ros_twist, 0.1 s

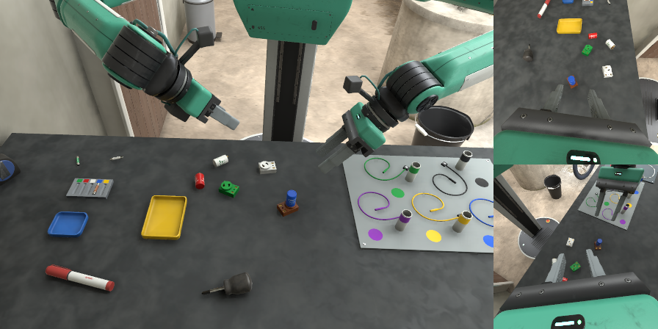R 605 -60 225, -42 52 -75, 70 71 10, 42. L 580 141 134, 23 -62 -75, -97 -12 -20, 50. Camera 1131 94 643, -69 -14 -71, -21 98 1

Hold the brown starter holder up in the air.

right_twist: {linear: {x: -0.010, y: 0.167, z: -0.026}, angular: {x: 0.18, y: 0.40, z: -0.44}}
right_gripper: {position: 0.042}
left_twist: {linear: {x: 0.036, y: -0.053, z: -0.129}, angular: {x: -0.43, y: 0.17, z: 1.01}}
left_gripper: {position: 0.050}
